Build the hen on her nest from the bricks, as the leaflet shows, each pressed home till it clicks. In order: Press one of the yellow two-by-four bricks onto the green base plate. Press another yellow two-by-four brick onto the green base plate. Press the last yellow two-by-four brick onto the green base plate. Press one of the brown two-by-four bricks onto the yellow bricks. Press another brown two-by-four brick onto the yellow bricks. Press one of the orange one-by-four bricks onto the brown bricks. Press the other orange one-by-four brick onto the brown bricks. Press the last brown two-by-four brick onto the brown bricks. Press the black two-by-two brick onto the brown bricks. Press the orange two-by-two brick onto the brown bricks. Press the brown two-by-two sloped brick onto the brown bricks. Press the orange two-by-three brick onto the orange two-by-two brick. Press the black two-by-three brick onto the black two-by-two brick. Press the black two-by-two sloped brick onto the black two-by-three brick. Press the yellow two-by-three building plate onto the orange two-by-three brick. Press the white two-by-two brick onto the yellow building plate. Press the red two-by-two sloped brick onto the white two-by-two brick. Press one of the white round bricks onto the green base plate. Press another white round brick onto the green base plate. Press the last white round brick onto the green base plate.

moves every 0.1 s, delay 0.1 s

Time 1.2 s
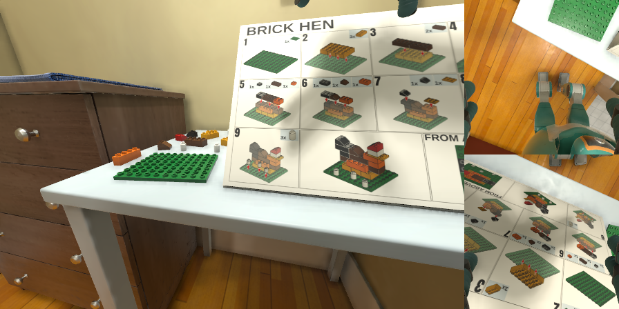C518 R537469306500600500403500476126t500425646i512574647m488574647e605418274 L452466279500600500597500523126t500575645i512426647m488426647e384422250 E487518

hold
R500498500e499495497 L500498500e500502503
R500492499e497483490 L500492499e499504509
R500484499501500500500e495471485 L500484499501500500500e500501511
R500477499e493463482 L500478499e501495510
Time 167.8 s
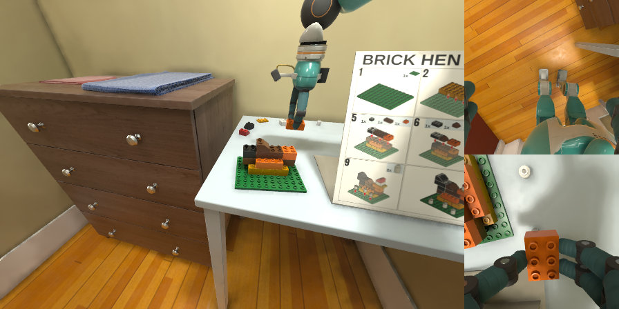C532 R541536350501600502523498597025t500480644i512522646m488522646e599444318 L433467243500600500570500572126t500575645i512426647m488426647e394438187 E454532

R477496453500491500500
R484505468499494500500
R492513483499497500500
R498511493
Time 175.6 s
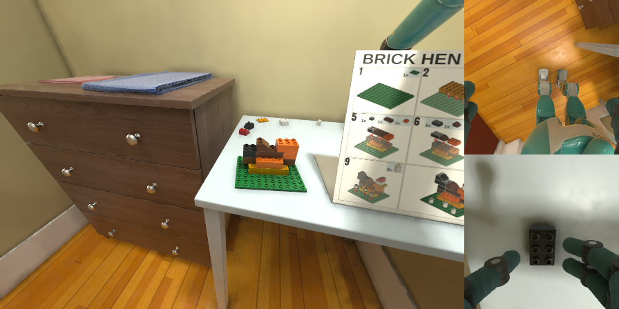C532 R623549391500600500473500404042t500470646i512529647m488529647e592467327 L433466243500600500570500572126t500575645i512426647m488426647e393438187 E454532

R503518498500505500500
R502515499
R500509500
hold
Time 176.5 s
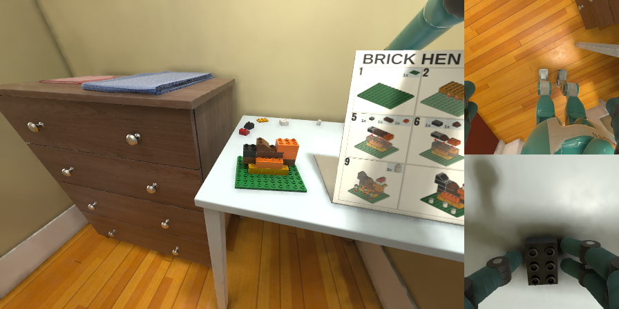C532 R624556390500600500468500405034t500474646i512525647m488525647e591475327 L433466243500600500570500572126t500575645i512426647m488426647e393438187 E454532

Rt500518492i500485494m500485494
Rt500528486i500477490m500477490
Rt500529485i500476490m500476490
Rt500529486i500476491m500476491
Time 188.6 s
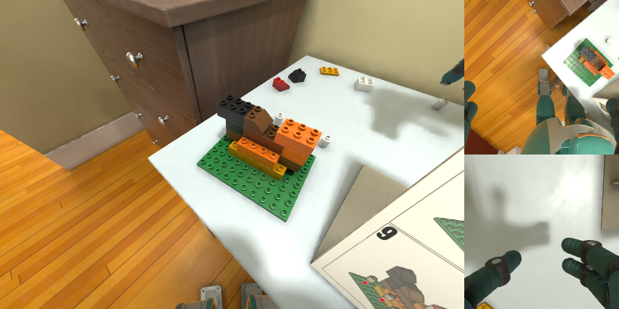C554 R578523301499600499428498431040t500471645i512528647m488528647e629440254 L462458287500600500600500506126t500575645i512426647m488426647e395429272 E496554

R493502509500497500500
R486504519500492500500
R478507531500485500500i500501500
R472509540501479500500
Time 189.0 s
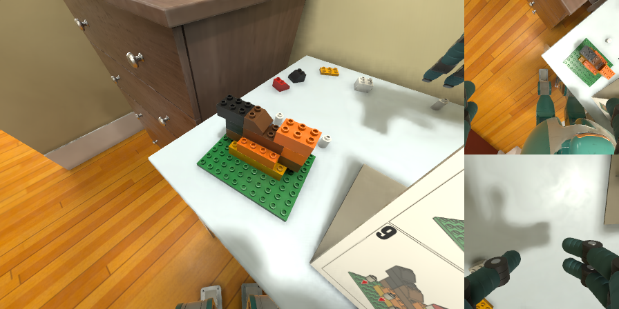C554 R574524307499600498434498425042t500470645i512529647m488529647e627441259 L462458287500600500600500506126t500575645i512426647m488426647e395429272 E496554

R469510544501474500500
R469510544501471500500
R469509544501469500500e463513537
R469509544501469500500e461512534
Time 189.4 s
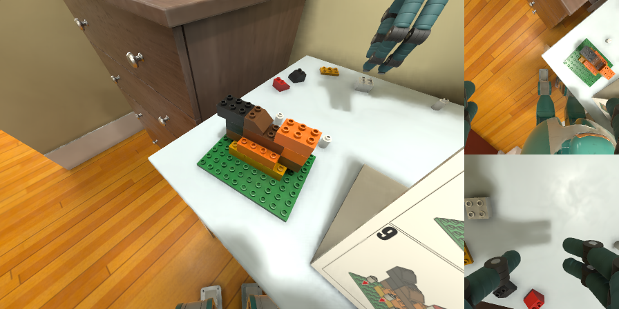C554 R561528326500600498468498405042t500470645i512529647m488529647e615448276 L462458287500600500600500506126t500575645i512426647m488426647e395429272 E496554

R468509544501469500500
R468512544501471500500
R470513543502475500500
R474517538501479500500
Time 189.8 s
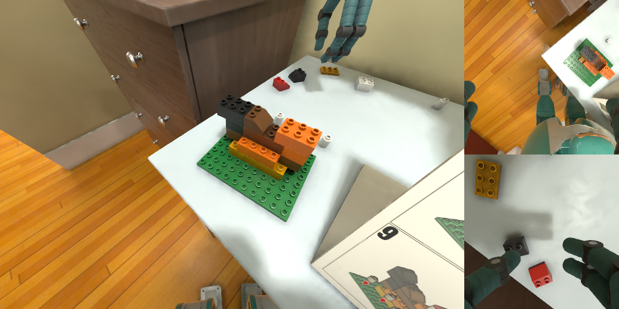C554 R547532345500600499511499401042t500470645i512529647m488529647e596454289 L462458287500600500600500506126t500575645i512426647m488426647e395429272 E496554

R482519525501486500500
R491519513501494500500
R499512505
hold
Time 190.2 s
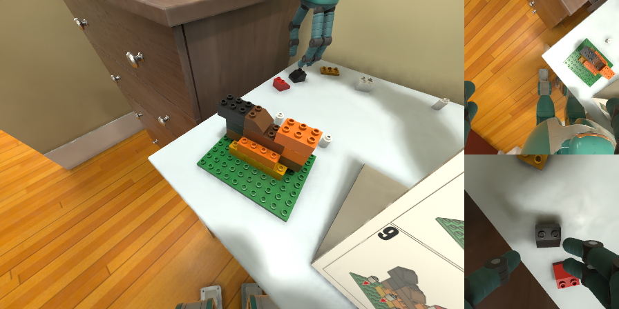C554 R540540354500600499528499404042t500470645i512529647m488529647e581462295 L462458287500600500600500506126t500575645i512426647m488426647e395429272 E496554

R501500500501500500500
hold
R501502500
R504508497
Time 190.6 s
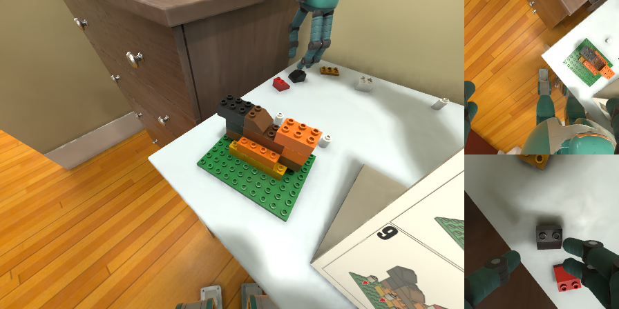C554 R541540354500600500528500404042t500470645i512529647m488529647e581462295 L462458287500600500600500506126t500575645i512426647m488426647e395429272 E496554

R508516494
R507520494
R503519497
R500512499
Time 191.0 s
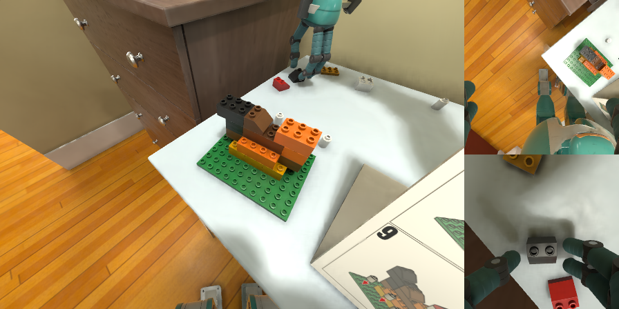C554 R543547353500600500528500404042t500470645i512529647m488529647e583465294 L462458287500600500600500506126t500575645i512426647m488426647e395429272 E496554

R500505500
hold
Rt500504500i500496500m500495500
Rt500511500i500488500m500488500
Rt500511500
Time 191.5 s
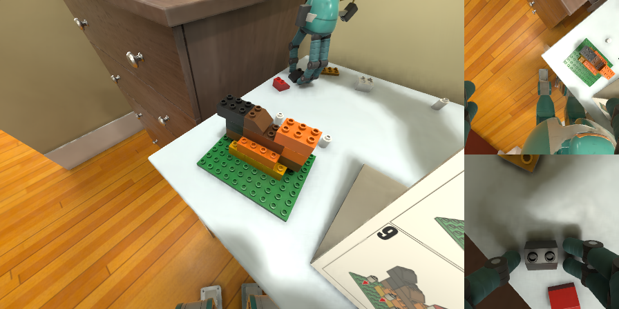C554 R543549352500600500528500404041t500471645i512529647m488528647e583467294 L462458287500600500600500506126t500575645i512426647m488426647e395429272 E496554

Rt500504499i500496499m500496499
Rt500509496i500494497m500493497
Rt500516493i500489495m500489495
Rt500516494i500488496m500488496
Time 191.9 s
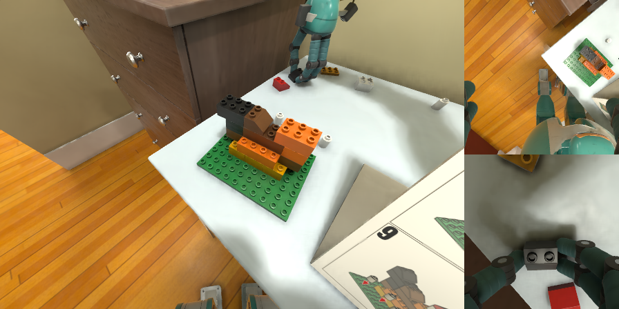C554 R543549352500600500528500404028t500477645i512522646m488522647e583467294 L462458287500600500600500506126t500575645i512426647m488426647e395429272 E496554

Rt500516494i500487496m500487496
hold
hold
R499490498
R496480496500499500500
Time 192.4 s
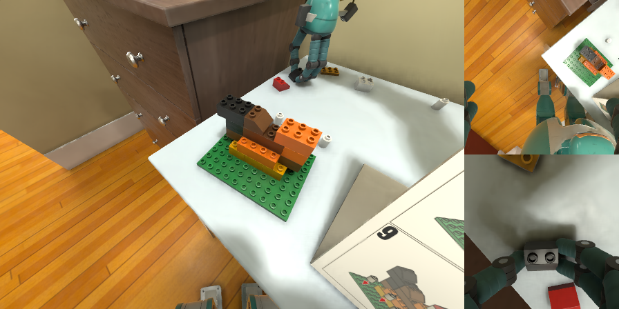C554 R543549352500600500528500404026t500478644i512521646m488521646e583467294 L462458287500600500600500506126t500575645i512426647m488426647e395429272 E496554

R491475490500493500500
R486478482500486500500
R480480476500477500500
R476483471499469500500
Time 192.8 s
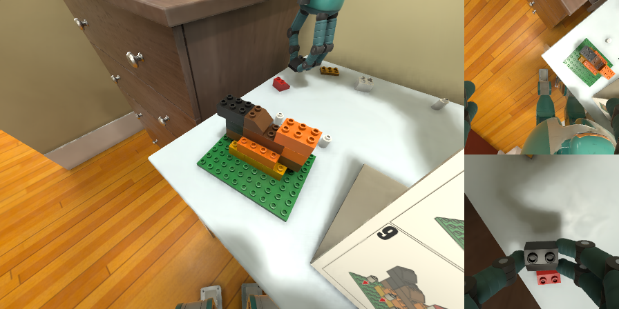C554 R538539347500600501542501409026t500478644i512521646m488521646e586461294 L462458287500600500600500506126t500575645i512426647m488426647e395429272 E496554

R475485470499465500500
R476488471500463500500
R477489471500462500500e498489501
R478489472500461500500
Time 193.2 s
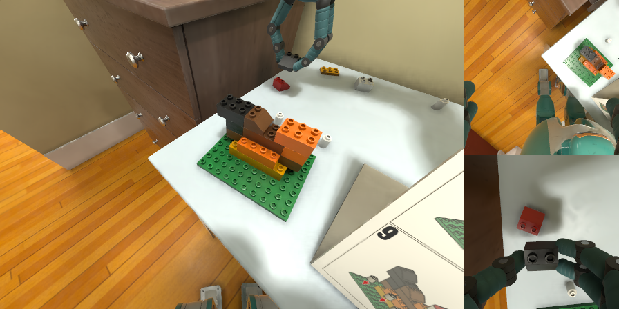C554 R528533334500600501582500443026t500478644i512521646m488521646e587456294 L462458287500600500600500506126t500575645i512426647m488426647e395429272 E496554

R478489473499461500500
R478489474499461500500
R478489473500461500500
R477489473500461500500
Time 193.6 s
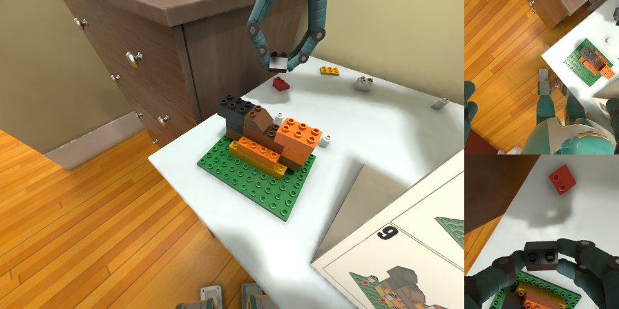C554 R518528322500600501600500498026t500478644i512521646m488521646e585453294 L462458287500600500600500506126t500575645i512426647m488426647e395429272 E496554

R477489472500461500500
R477489472500462500500
R476489470500463500500
R475490469500466500500e482492504
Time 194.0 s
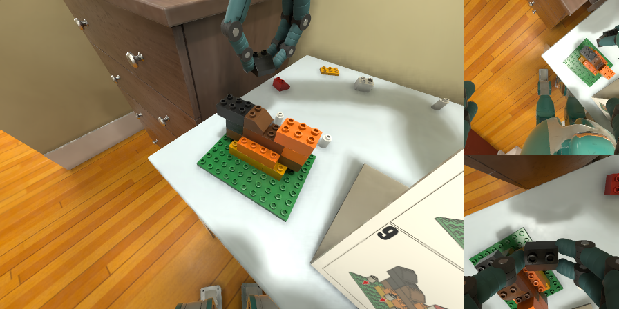C554 R508523310500600502585499553026t500478644i512521646m488521646e581451296 L462458287500600500600500506126t500575645i512426647m488426647e395429272 E496554

R476494471500472500500
R479499475499479500500
R486507483499487500500
R493511492500494501500
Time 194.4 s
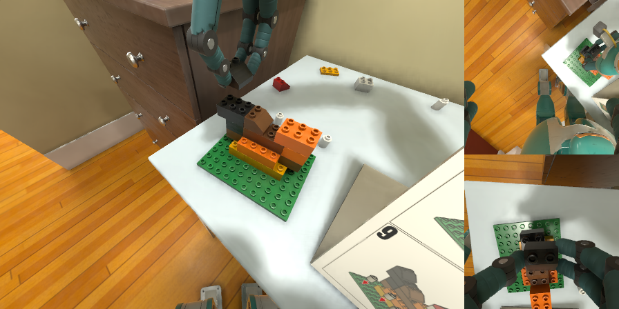C554 R499522298499600502559499581026t500478644i512521646m488521646e573449297 L462458287500600500600500506126t500575645i512426647m488426647e395429272 E496554

R498509497
hold
hold
hold
R500503501499500500500
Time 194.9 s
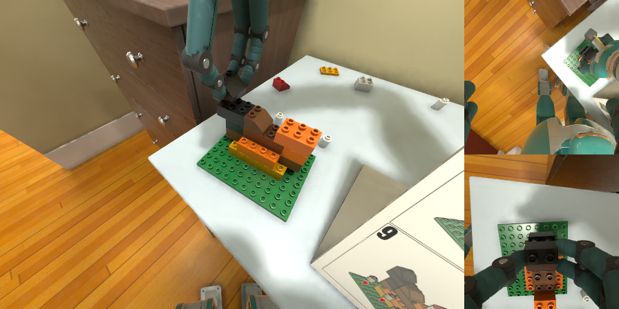C554 R498525297499600502557499582026t500478644i512521646m488521646e571451298 L462458287500600500600500506126t500575645i512426647m488426647e395429272 E496554

R500506501
R500506500
R500505500
R500505500
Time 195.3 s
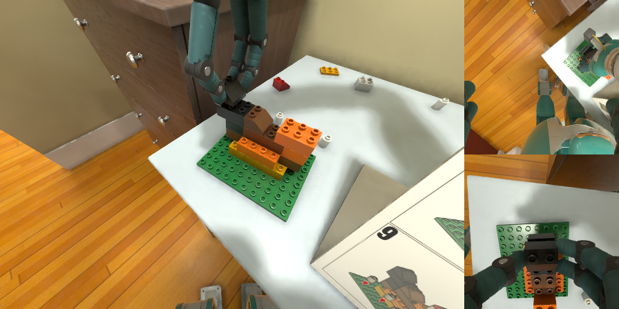C554 R498527297499600501557500582026t500478644i512521646m488521646e571452298 L462458287500600500600500506126t500575645i512426647m488426647e395429272 E496554

R500505501
R500503501
hold
hold
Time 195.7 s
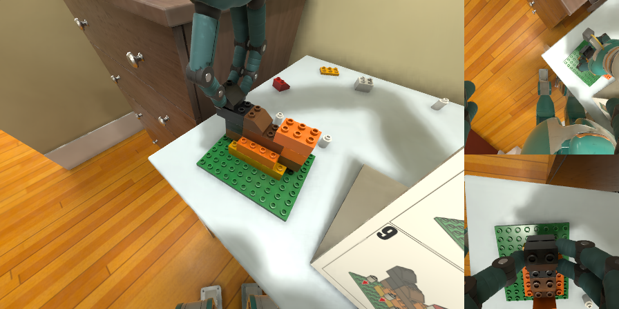C554 R498528297499600501556500583026t500478644i512521646m488521646e571453298 L462458287500600500600500506126t500575645i512426647m488426647e395429272 E496554

R501506499t500523490i500482494m500481493
R501510498500500499500t500527488i500479493m500479492
R502511498500500499500t500527488i500479492m500478492
R502511498
R503512498
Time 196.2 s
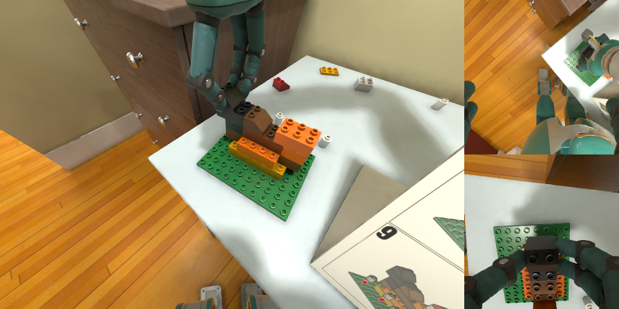C554 R498529297499600502556499583025t500479644i512521646m488521646e571454298 L462458287500600500600500506126t500575645i512426647m488426647e395429272 E496554

R503513498
hold
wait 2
R502505499
R501499500
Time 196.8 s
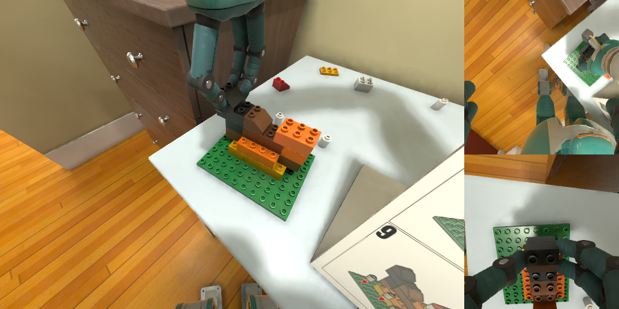C554 R498530297499600502556499583025t500479644i512521645m488521646e571454298 L462458287500600500600500506126t500575645i512426647m488426647e395430272 E496554

R501498500
hold
R500499500
hold
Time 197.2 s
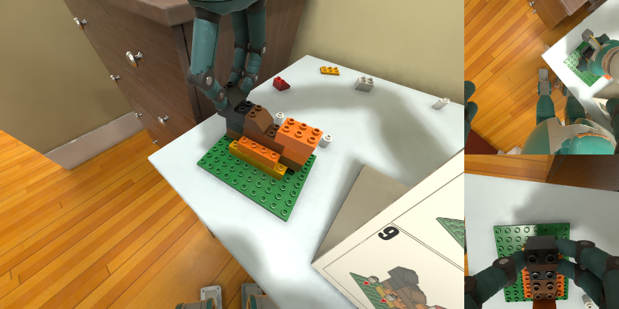C554 R498529297499600501556499583025t500479644i512521646m488521646e571454298 L462458287500600500600500506126t500575645i512426647m488426647e395429272 E496554

hold
hold
Rt500519492i500482494m500482494
Rt500507501i500498502m500498502
Rt500479507i500520505m500520505
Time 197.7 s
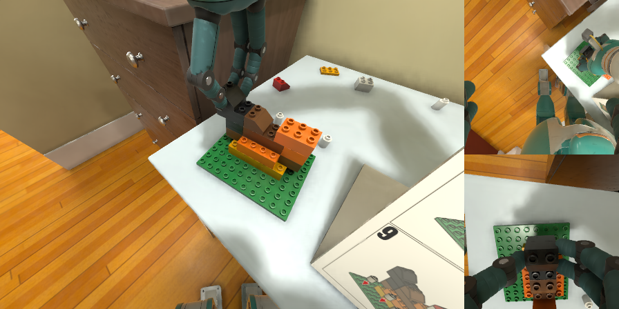C554 R498529297499600502556499583025t500478644i512521646m488521646e571454298 L462458287500600500600500506126t500575645i512426647m488426647e395429272 E496554

Rt500457504i500544502m500544502
Rt500453499i500548498m500548498
Rt500467495m500533496
Rt500484496i500516496m500516496
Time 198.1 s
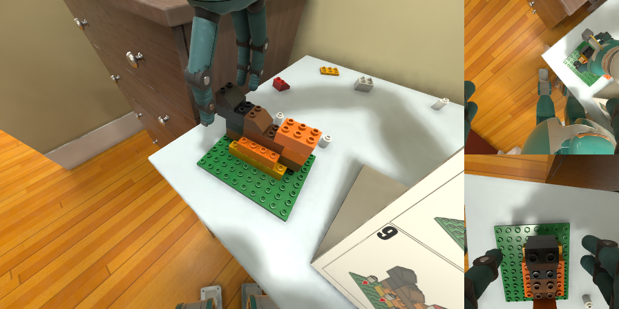C554 R498529297499600501556499583098t500442650i512558650m488558651e571454298 L462458287500600500600500506126t500575645i512426647m488426647e395429272 E496554

Rt500492498
Rm500503499
Rt500497499
R501494501t500508500i500492500m500492500
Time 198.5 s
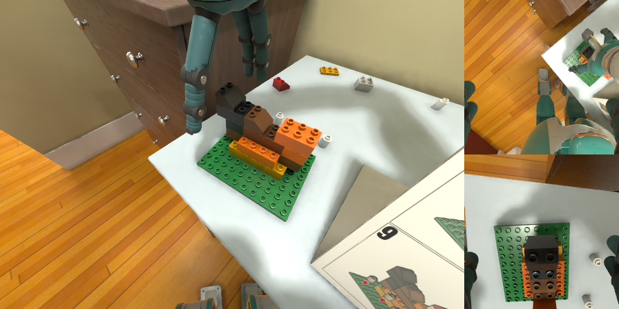C554 R498529297499600501556499583126t500425646i512573647m488573647e571454298 L462458287500600500600500506126t500575645i512426647m488426647e395429272 E496554

R501482501t500512500i500488500m500488500
R508475509500499500500t500511500i500489500m500489500
R521475520500497500500t500509499i500489499m500490499
R533484532500495500500t500507499i500489499m500490499
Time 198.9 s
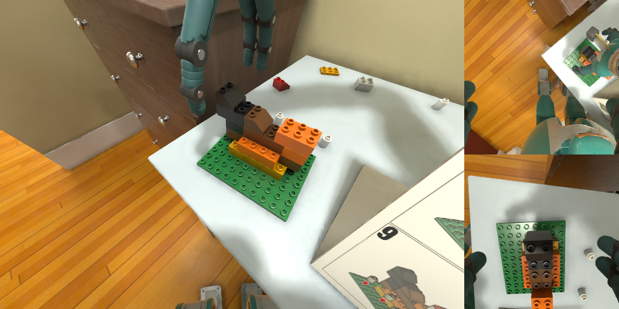C554 R499522299499600502556499583110t500436646i512562647m488562647e573450297 L462458287500600500600500506126t500575645i512426647m488426647e395429272 E496554

R541499541500493500500t500506500i500489500m500489500
R545510545499492500500t500506500i500487499m500488500
R547514546499491499500t500507500i500487494m500488496e527505490
R547514546500490499500t500508500i500487490m500488492e521504491
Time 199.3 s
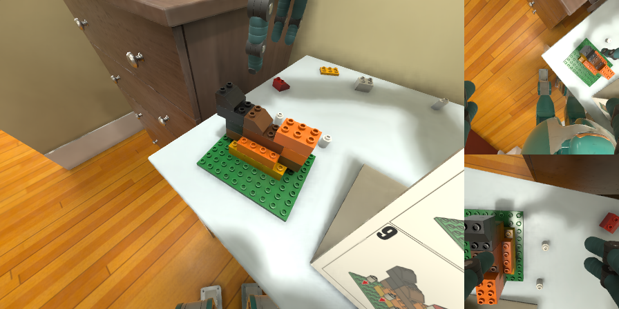C554 R518521317499600500547500588085t500444646i512546646m488548647e589449293 L462458287500600500600500506126t500575645i512426647m488426647e395429272 E496554

R546513546500490499500t500509500i500487486m500487485
R546514545500490500500t500509497i500491490m500489488
R546514545500490500500t500509493i500497494m500497493
R547513546501490499500t500509489i500498498m500497497
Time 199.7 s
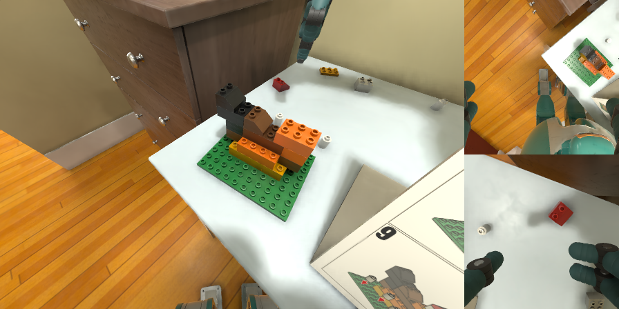C554 R536526335499600500535501594061t500454645i512531633m488532633e594452291 L462458287500600500600500506126t500575645i512426647m488426647e395429272 E496554

R546513546501490499500t500512487
R544515544501492500500t500512495i500495499m500497499
R540519540500493500500t500498501i500499500m500499500
R530521530500495499500t500499498
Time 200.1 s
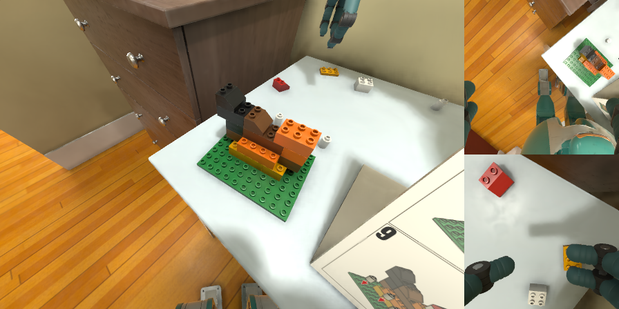C554 R556532354499600500522500597044t500468632i512529631m488530631e592458291 L462458287500600500600500506126t500575645i512426647m488426647e395429272 E496554

R516521517t500500496
R506516508m500499500
R502508502501499500500t500506498i500495498m500494498
Rt500501499i500501500m500501500
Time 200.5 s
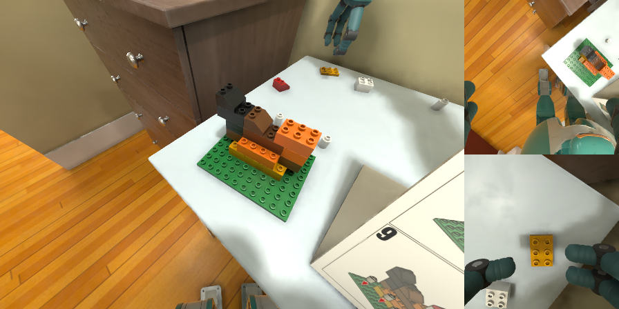C554 R565540363500600499518501598044t500468630i512529631m488529631e585465294 L462458287500600500600500506126t500575645i512426647m488426647e395429272 E496554

Rm500502500
Rt500499500m500503501
R501504500
R504511498500501500500
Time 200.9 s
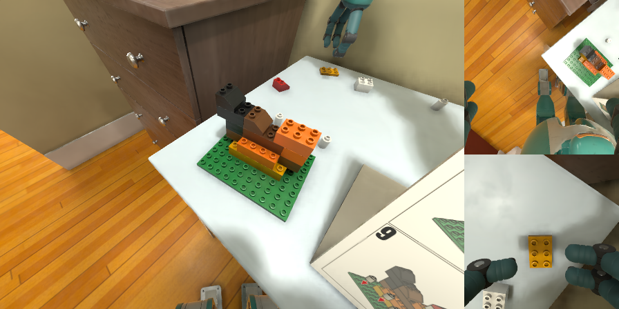C554 R565541363500600500517500598042t500470629i512529630m488529630e585465293 L462458287500600500600500506126t500575645i512426647m488426647e395429272 E496554

R505518497500502499500
R504522498500503499500
R502522499
R501520499
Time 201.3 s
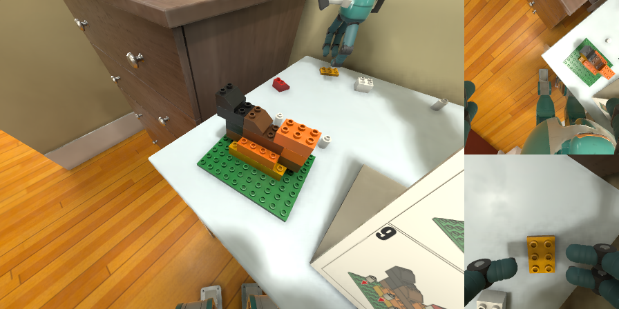C554 R566547362500600500520500598043t500470630i512529631m488529631e585469293 L462458287500600500600500506126t500575645i512426647m488426647e395429272 E496554

R500514500
hold
hold
hold
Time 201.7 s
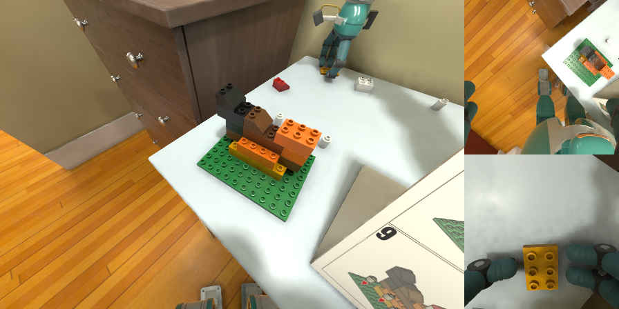C554 R566553362500600500520500598043t500470630i512529631m488529631e583472293 L462458287500600500600500506126t500575645i512426647m488426647e395429272 E496554

R500501500
hold
R500502500
hold
R500502499
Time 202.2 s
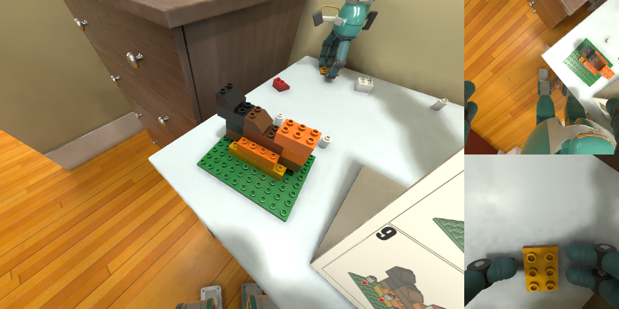C554 R566553362500600500521500598043t500470630i512529631m488529631e583473293 L462458287500600500600500506126t500575645i512426647m488426647e395429272 E496554

hold
R500501500t500510500i500492500m500492500
Rt500514500i500488500m500488500
R500501500i500488500m500488500
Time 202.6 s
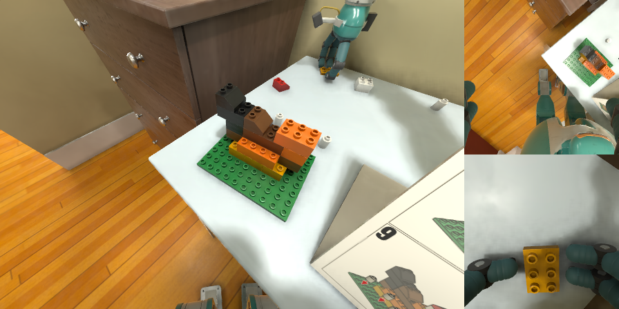C554 R566554362500600500521500598034t500474630i512526631m488526631e583473293 L462458287500600500600500506126t500575645i512426647m488426647e395429272 E496554

Rt500505500
Rt500496498i500500499m500500499
Rt500499497i500498498m500499498
Ri500499498
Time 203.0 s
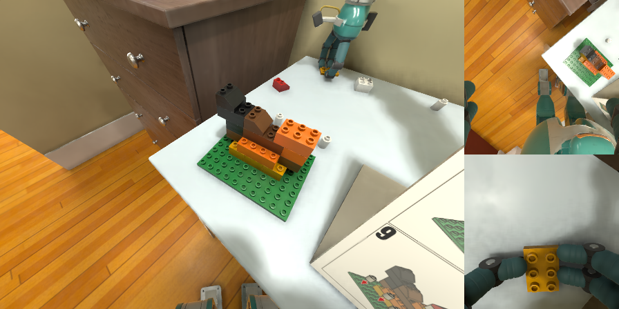C554 R567554362500600500521500598027t500477631i512521632m488521632e583473293 L462458287500600500600500506126t500575645i512426647m488426647e395430272 E496554

Rt500504499i500496499m500496499
Rt500504499
hold
hold
R499490497
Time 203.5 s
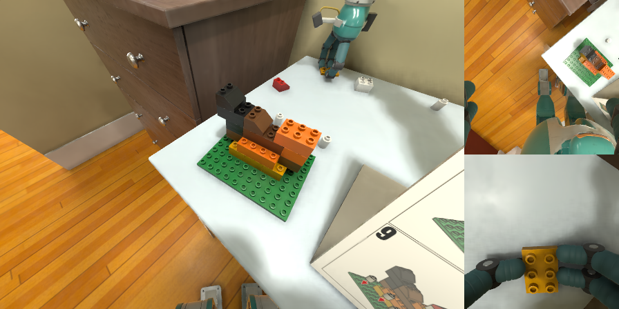C554 R567554362500600500521500598027t500477629i512521630m488521631e583473293 L462458287500600500600500506126t500575645i512426647m488426647e395429272 E496554

R496479493500501500500
R489473482500502500500t500504499
R482474469500503501500
R477478458500505501500
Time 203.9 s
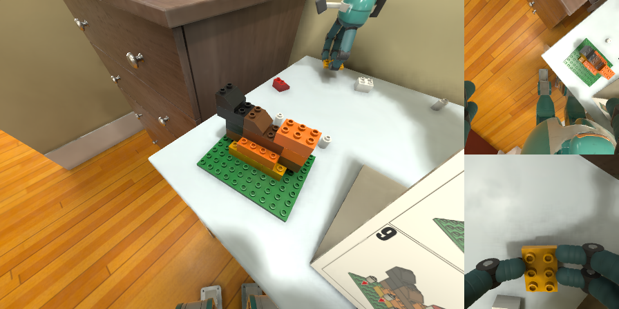C554 R563546356501600500522500597026t500477629i512520630m488520631e589467292 L462458287500600500600500506126t500575645i512426647m488426647e395429272 E496554

R472482451499507500500
R469484447499508500500
R468484445499509501500
R469485445499509501500
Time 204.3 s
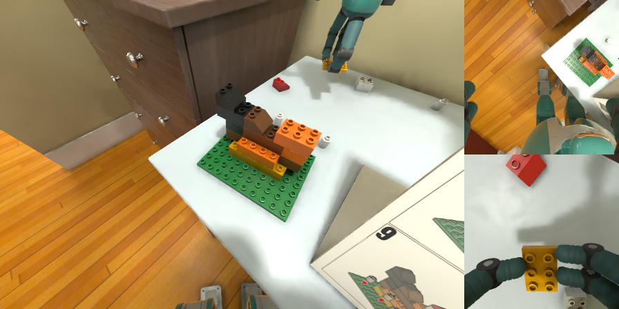C554 R550537332500600500534500594026t500477630i512520630m488520631e603457285 L462458287500600500600500506126t500575645i512426647m488426647e395429272 E496554

R469485446499509501500
R469484446499509500500e500489500
R469484446499510500500e495490503
R468485446499509501500e491493505
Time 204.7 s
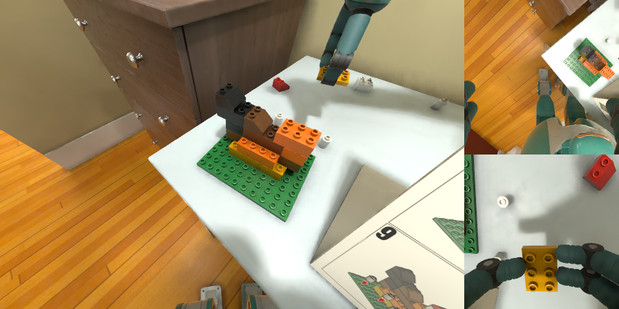C554 R538531312500600500545500589026t500477630i512520630m488520631e605454284 L462458287500600500600500506126t500575645i512426647m488426647e395429272 E496554

R468485445498508501500e487495508
R471488448498507500500
R474494453499506500500
R480502466500504500500
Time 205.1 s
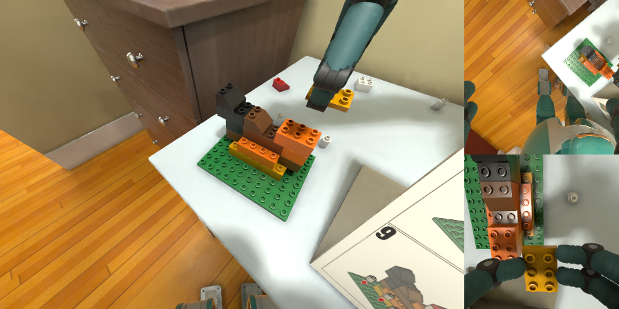C554 R524526287500600499555501583026t500477630i512520630m488520631e597452289 L462458287500600500600500506126t500575645i512426647m488426647e395429272 E496554

R489511481
R496512492499501500500
R499506498499501501500
hold
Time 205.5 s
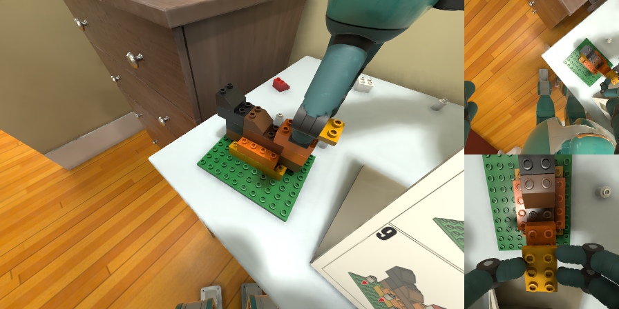C554 R521529281500600499557501582026t500477630i512520630m488520631e593455291 L462458287500600500600500506126t500575645i512426647m488426647e395429272 E496554

hold
R501503501498500501500
R502506501496500503500
R501506501496500502500
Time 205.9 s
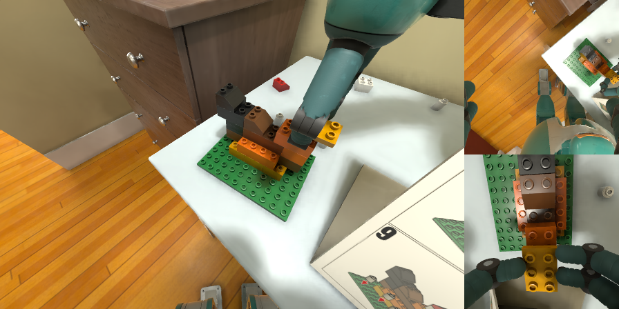C554 R521530281498600497557504582026t500477630i512520630m488520631e594456290 L462458287500600500600500506126t500575645i512426647m488426647e395429272 E496554

R500504500
R500505500
R500505500
R500503500
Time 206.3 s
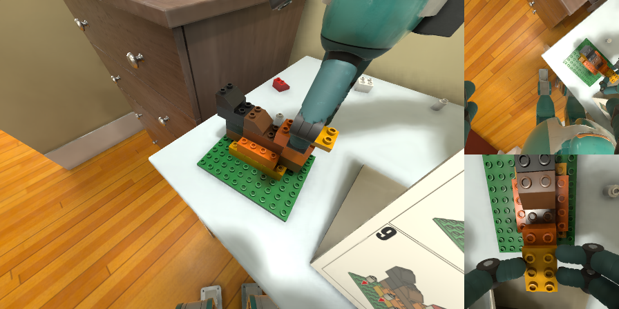C554 R521532282497600494557507582026t500477629i512520630m488520631e596458290 L462458287500600500600500506126t500575645i512426647m488426647e395429272 E496554

hold
hold
R501500500500500501500t500506498i500494498m500494498
R501499499t500510496i500491497m500491497
Rm500491496
